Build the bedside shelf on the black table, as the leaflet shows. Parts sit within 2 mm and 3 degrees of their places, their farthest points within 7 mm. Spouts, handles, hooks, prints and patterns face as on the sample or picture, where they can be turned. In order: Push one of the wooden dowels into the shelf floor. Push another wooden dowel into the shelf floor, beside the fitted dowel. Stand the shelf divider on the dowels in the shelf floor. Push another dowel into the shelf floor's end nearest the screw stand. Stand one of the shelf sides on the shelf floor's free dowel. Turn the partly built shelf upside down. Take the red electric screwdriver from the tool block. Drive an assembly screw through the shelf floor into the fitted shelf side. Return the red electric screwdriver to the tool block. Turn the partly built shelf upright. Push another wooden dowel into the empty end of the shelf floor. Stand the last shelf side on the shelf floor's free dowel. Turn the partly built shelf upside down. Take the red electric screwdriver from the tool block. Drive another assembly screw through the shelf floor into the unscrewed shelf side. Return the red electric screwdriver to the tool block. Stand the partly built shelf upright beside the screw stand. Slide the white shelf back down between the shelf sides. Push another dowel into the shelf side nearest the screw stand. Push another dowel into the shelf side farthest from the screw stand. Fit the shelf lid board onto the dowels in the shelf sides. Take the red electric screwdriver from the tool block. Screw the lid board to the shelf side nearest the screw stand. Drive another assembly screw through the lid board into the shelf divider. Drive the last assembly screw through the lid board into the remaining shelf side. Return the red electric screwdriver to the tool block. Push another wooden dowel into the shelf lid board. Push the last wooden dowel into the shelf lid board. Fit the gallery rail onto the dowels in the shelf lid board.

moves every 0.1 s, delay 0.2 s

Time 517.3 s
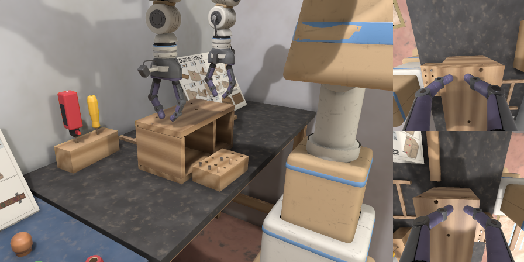C521 R519562497500600500583500444019t500482646i500518647e558469524 L480562439500600500417500556020t500519646i500482646e474468392

R502507500 L501507500
R502507500 L502506500
R502507500 L502506500
R501509500 L502509500
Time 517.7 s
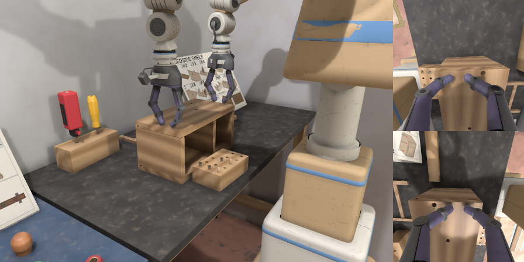C521 R519566497500600500583500444019t500482646i500518646e558471524 L480566439500600500417500556020t500518646i500482646e474471393

R501510500 L502511500
R501512500i500501501 L502513500t500497499i500505499
R501514500t500504499i500493499 L502515500t500488496i500518494
R501515500 L502515499t500477490i500533484
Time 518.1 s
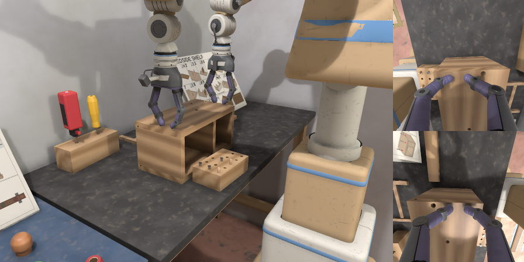C521 R519567497499600501583501444020t500482645i500518645e558472524 L480567439499600500417499555020t500518645i500481645e474471393

L503515498t500468482i500544470
R503514499499499499500 Lt500508505i500486506
Lt500513508
Ri500498501 Lt500515509
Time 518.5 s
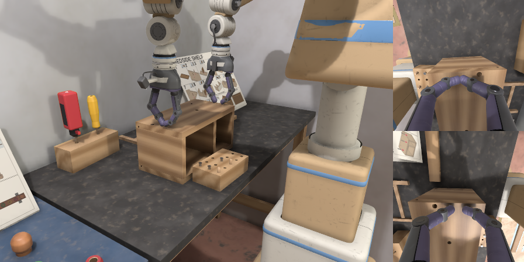C521 R518568498499600501583501444012t500485643i500514643e558472524 L479568441498600501416498555000t500508639i500498639e474472393

Lt500516509i500486506
R504512498 L505512497t500516508i500486506
R504509498 L505510497t500517508i500485506
R504505498 L504506498t500519508i500484506
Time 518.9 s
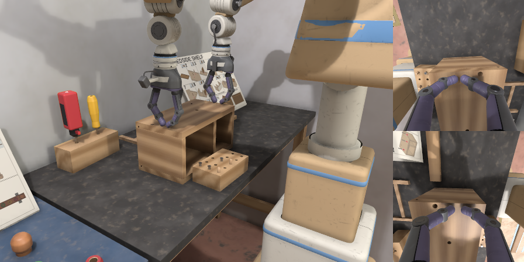C521 R518568498498600501583502445011t500485643i500512643e558472524 L479567440498600501416498555004t500512642i500491643e474472393

R504499498 L504500498t500519508i500483506
R504491499 L503493498t500520507i500484505
R504483499t500497502i500506503 L501486497t500519505i500487503
R503479499 L498481493500498500500t500521501i500491500
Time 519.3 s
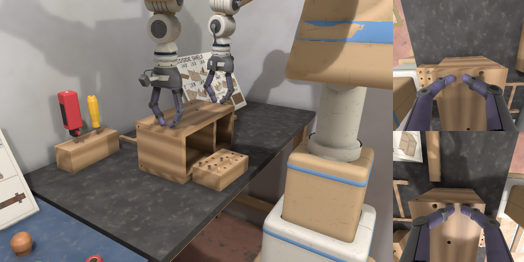C521 R519567497499600500583501445011t500484644i500512644e558471524 L480566439500600500417500555019t500517647i500481647e474471393

R503483499 L496482486500497500500t500512496i500488497
R502491499 L497490488500497500500t500507495i500489497
L500496495500499500500t500501496i500492498
Ri500501500 L501499500
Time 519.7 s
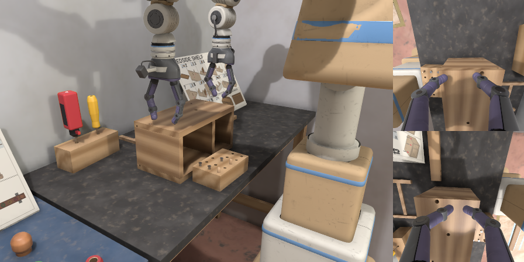C521 R519560497500600500583500445019t500482646i500517647e559467525 L479560436500600500415500553057t500540649i500467648e473467387

Lt500499500
hold
hold
R502496500 L499496494500499500500
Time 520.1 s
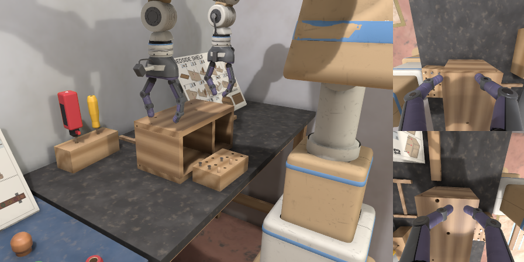C521 R519560497500600500583500445020t500482646i500518647e559467525 L478560435500600500415500553062t500540646i500461647e473467387

R502494500 L495493487500497500500
R502495500 L487492472500493500500
R502497500 L480494458500490500500
L475495448500488500500
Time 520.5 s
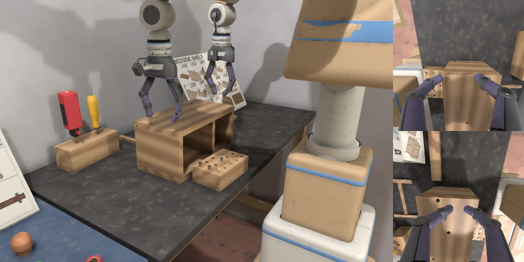C521 R519559497500600500583500445020t500482646i500518647e559466525 L477559432500600500414500550062t500540646i500461647e473466381

L473495445499487500500
L473495445499487500500
L473495445499487500500
L475495447500487500500e512500460
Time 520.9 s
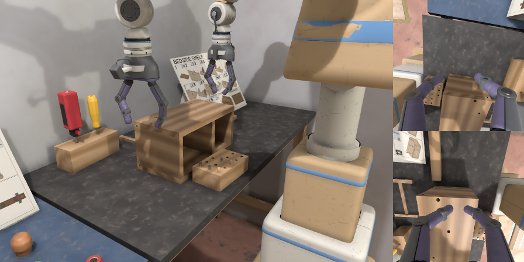C521 R519559497500600500583500445020t500482646i500518647e559466525 L465557410500600500406500534062t500540646i500461647e474466359

L474495446500487501500e513498466
L473495445499486501500e513501469
L474495447499487500500
L474495446499487500500
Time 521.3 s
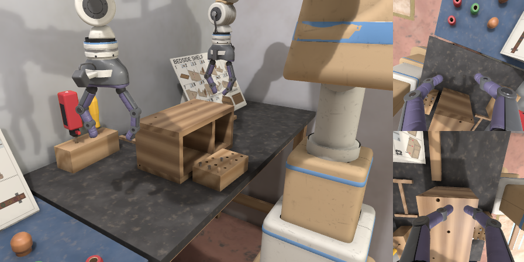C521 R519559497500600500583500445020t500482646i500518647e559466525 L453555387500600501401500515062t500540646i500461647e480467342

L474495447499487501500
L476495451499488501500
L480496459499491501500
L485496471499493501500
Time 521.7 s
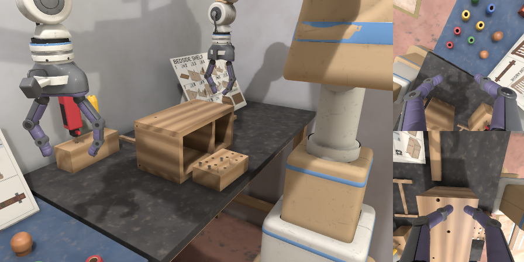C521 R519559497500600500583500445020t500482646i500518647e559467525 L442554364501600501400501496062t500540646i500461647e484469335

L491497481499495501500
L496497491
hold
hold
